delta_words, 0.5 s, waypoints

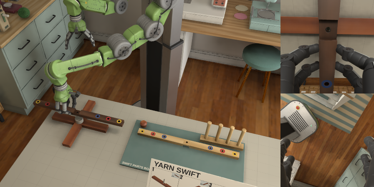R -345 926 1311, -1 100 -6, -99 -2 -17, 126, tips 18 -74 147, 18 74 147, -18 74 147, -18 -74 147. L -368 1049 937, 2 100 -1, -30 -1 -95, 23, tips 19 20 145, 18 -19 145, -18 -19 145, -18 20 145. Base. Camera 1991, -1 71 71, 100 1 0

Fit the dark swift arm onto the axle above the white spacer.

R right 0 L right 1 down 17 tipaway 0 close 15t500476489i500535481m500536480r500463480
